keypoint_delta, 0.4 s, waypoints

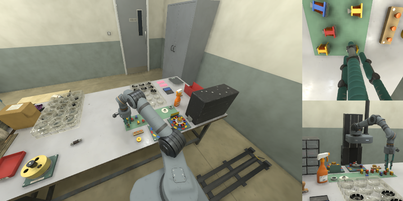R -218 778 587, 1 100 0, 93 0 -38, 36. Base. Camera 820, 0 64 77, 100 0 0

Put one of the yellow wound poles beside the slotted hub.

R500503500532500487466501514 B500500500
